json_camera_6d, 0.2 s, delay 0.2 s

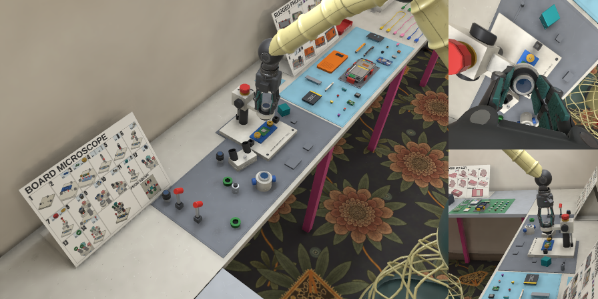R 155 -166 1583, 0 68 73, 92 29 -28, 46. Camera 1204, 0 -68 -73
{"arm": {"position": [0.155, -0.166, 1.583], "rotation": [0.403, -0.672, 0.621, 0.915, 0.294, -0.275], "gripper": 0.046}}

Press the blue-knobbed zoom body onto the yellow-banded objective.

{"arm": {"position": [0.154, -0.177, 1.562], "rotation": [0.355, -0.686, 0.635, 0.935, 0.259, -0.242], "gripper": 0.046}}
